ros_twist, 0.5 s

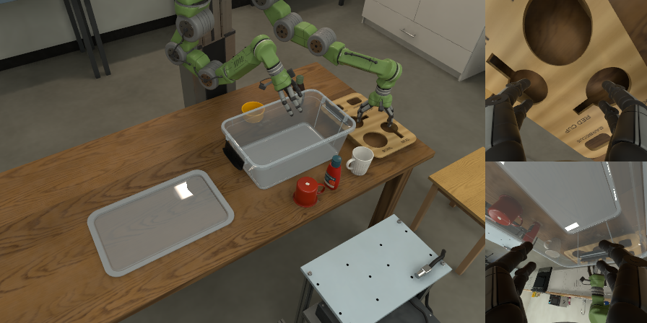R 501 -59 988, 50 24 -83, -64 75 -16, 102, tips 19 -59 146, 18 59 147, -18 59 146, -18 -60 146. L 675 283 815, 0 0 -100, -84 -54 0, 110, tips 18 63 147, 18 -63 147, -18 -64 146, -18 64 147. Base. Camera 1259 -1037 1939, -51 47 -72, 68 73 0

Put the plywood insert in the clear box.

right_twist: {linear: {x: 0.000, y: 0.000, z: 0.000}, angular: {x: 0.00, y: 0.00, z: 0.00}}
right_gripper: {position: 0.102}
right_thumb: {thumb_x: 0.000, thumb_y: 0.000, thumb_z: 0.000}
right_index: {index_x: 0.000, index_y: 0.000, index_z: 0.000}
right_middle: {middle_x: 0.000, middle_y: 0.000, middle_z: 0.000}
right_ring: {ring_x: 0.000, ring_y: 0.000, ring_z: 0.000}
left_twist: {linear: {x: -0.001, y: -0.001, z: -0.049}, angular: {x: 0.00, y: 0.00, z: 0.00}}
left_gripper: {position: 0.099}
left_thumb: {thumb_x: 0.000, thumb_y: -0.010, thumb_z: 0.000}
left_index: {index_x: 0.000, index_y: 0.014, index_z: 0.000}
left_middle: {middle_x: 0.000, middle_y: 0.016, middle_z: 0.000}
left_ring: {ring_x: 0.000, ring_y: -0.015, ring_z: 0.000}
cmd_vel: {linear: {x: 0.000, y: 0.000}, angular: {z: 0.000}}
